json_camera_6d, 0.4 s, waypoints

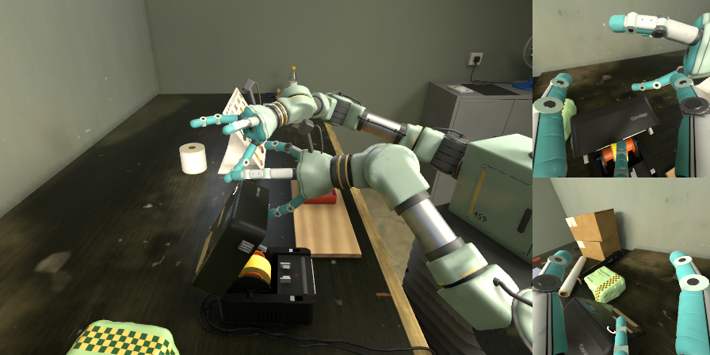R -104 -71 686, -76 46 -46, -39 24 89, 142, tips 0 -83 146, 71 41 147, -71 41 147. L -9 1 636, -88 7 48, 22 -83 51, 142, tips 0 82 147, 71 -41 147, -72 -41 146. Base. Camera 1456, -1 -88 -48
{"right": {"position": [-0.104, -0.071, 0.686], "rotation": [-0.520, -0.854, 0.003, -0.394, 0.243, 0.886], "gripper": 0.142, "thumb": [0.000, -0.083, 0.146], "index": [0.071, 0.041, 0.147], "middle": [-0.071, 0.041, 0.147]}, "left": {"position": [-0.009, 0.001, 0.636], "rotation": [-0.433, -0.550, -0.714, 0.217, -0.833, 0.509], "gripper": 0.142, "thumb": [0.000, 0.082, 0.147], "index": [0.071, -0.041, 0.147], "middle": [-0.072, -0.041, 0.146]}, "base": [0.000, 0.000, 0.000]}

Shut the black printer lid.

{"right": {"position": [-0.097, -0.091, 0.695], "rotation": [-0.521, -0.854, 0.003, -0.394, 0.244, 0.886], "gripper": 0.142, "thumb": [0.000, -0.082, 0.147], "index": [0.071, 0.041, 0.147], "middle": [-0.071, 0.040, 0.147]}, "left": {"position": [0.017, 0.023, 0.650], "rotation": [-0.497, -0.562, -0.661, 0.244, -0.822, 0.515], "gripper": 0.142, "thumb": [0.000, 0.082, 0.147], "index": [0.071, -0.041, 0.147], "middle": [-0.071, -0.041, 0.147]}, "base": [0.000, 0.000, 0.000]}
